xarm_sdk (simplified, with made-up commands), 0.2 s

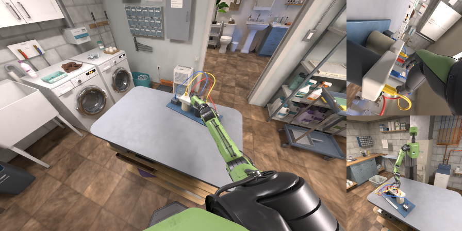R 660 -430 172, 68 -72 -13, 73 68 5, 64, tips 15 9 124, 24 88 126, 6 88 125, -10 40 66. Base. Head -21 47. Camera 126 -27 678, 63 -24 -74, -36 -93 0
arm.set_servo_cartesian([660.3, -430.5, 171.8, 159.7, 82.1, 112.6])
arm.set_gripper_position(568)
arm.move_thumb(15.1, 8.9, 124.2)
arm.move_index(23.8, 87.9, 125.6)
arm.move_middle(6.2, 88.2, 125.4)
arm.move_ring(-9.7, 39.8, 66.1)
base.move(0.0, 0.0, 0.0)
head.move(-21.0, 47.3)

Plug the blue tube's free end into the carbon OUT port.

arm.set_servo_cartesian([648.3, -422.0, 178.9, 164.4, 81.4, 117.7])
arm.set_gripper_position(672)
arm.move_thumb(15.9, -2.5, 123.2)
arm.move_index(23.8, 87.8, 125.6)
arm.move_middle(6.1, 88.9, 125.6)
arm.move_ring(-9.8, 39.8, 66.1)
